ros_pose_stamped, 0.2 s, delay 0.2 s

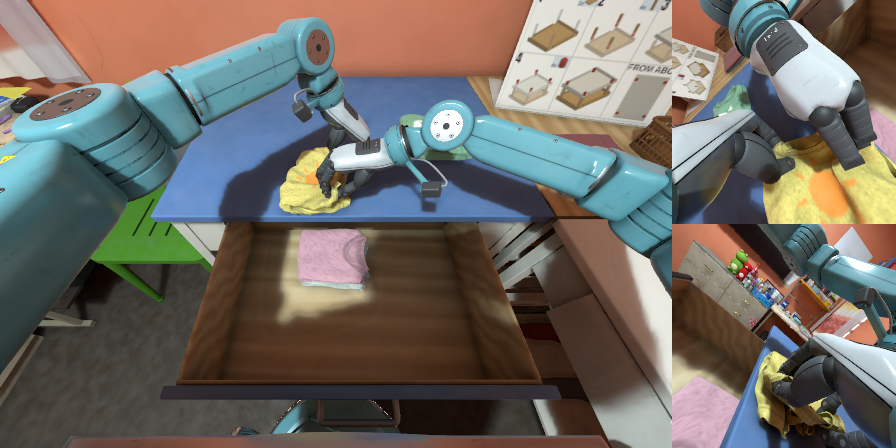R 543 2 823, 3 34 -94, 10 93 34, 1, tips 15 42 122, 19 58 124, 5 58 125. L 628 -11 824, -3 24 -97, -12 96 24, 0, tips 15 -42 122, 16 -58 125, 4 -56 123. Base. Head 0 55. Camera 218 0 1181, 57 0 -82, 0 -100 0
right_pose: {position: {x: 0.5435, y: 0.0019, z: 0.8232}, orientation: {x: 0.052, y: 0.983, z: 0.174, w: 0.008}}
right_gripper: {position: 0.0007}
right_thumb: {thumb_x: 0.0153, thumb_y: 0.0421, thumb_z: 0.1220}
right_index: {index_x: 0.0193, index_y: 0.0576, index_z: 0.1245}
right_middle: {middle_x: 0.0046, middle_y: 0.0581, middle_z: 0.1246}
left_pose: {position: {x: 0.6277, y: -0.0109, z: 0.8238}, orientation: {x: 0.060, y: -0.991, z: -0.120, w: 0.006}}
left_gripper: {position: 0.0000}
left_thumb: {thumb_x: 0.0147, thumb_y: -0.0423, thumb_z: 0.1219}
left_index: {index_x: 0.0159, index_y: -0.0582, index_z: 0.1246}
left_middle: {middle_x: 0.0037, middle_y: -0.0556, middle_z: 0.1234}
base: {forward: 0.0000, left: 0.0000, turn_left: 0.000}
head: {pan: -0.001, tilt: 0.959}

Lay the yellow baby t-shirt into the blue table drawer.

right_pose: {position: {x: 0.5412, y: -0.0026, z: 0.8154}, orientation: {x: 0.086, y: 0.985, z: 0.150, w: 0.013}}
right_gripper: {position: 0.0000}
right_thumb: {thumb_x: 0.0191, thumb_y: 0.0687, thumb_z: 0.1084}
right_index: {index_x: 0.0198, index_y: 0.0370, index_z: 0.1154}
right_middle: {middle_x: 0.0048, middle_y: 0.0471, middle_z: 0.1196}
left_pose: {position: {x: 0.6291, y: -0.0109, z: 0.8173}, orientation: {x: 0.060, y: -0.991, z: -0.120, w: 0.007}}
left_thumb: {thumb_x: 0.0197, thumb_y: -0.0691, thumb_z: 0.1080}
left_index: {index_x: 0.0202, index_y: -0.0369, index_z: 0.1155}
left_middle: {middle_x: 0.0046, middle_y: -0.0488, middle_z: 0.1200}
head: {pan: -0.002, tilt: 0.958}
